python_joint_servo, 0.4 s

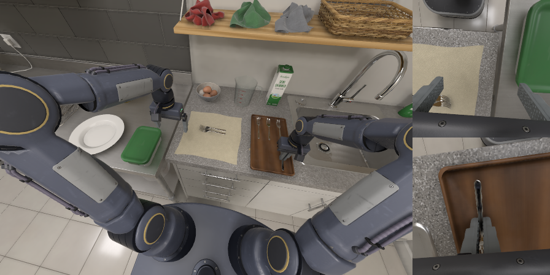R joints 4 29 -3 105 -26 47 13, 447 -270 17, 0 0 -100, 3 100 0, 5. L joints -5 12 1 103 -22 68 14, 415 235 157, 0 0 -100, 1 100 0, 110. Torso joints 541. Base. Head 11 54. Camera 45 14 636, 58 12 -81, 20 -98 0
right.servo_j([0.078, 0.505, -0.049, 1.832, -0.448, 0.812, 0.220])
right.gripper.move(0.005)
left.servo_j([-0.082, 0.215, 0.023, 1.794, -0.381, 1.195, 0.242])
left.gripper.move(0.110)
torso.move(0.541)
base.move(0.000, 0.000, 0.000)
head.move(0.199, 0.937)

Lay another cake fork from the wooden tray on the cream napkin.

right.servo_j([0.065, 0.452, -0.037, 1.815, -0.429, 0.886, 0.207])
right.gripper.move(0.000)
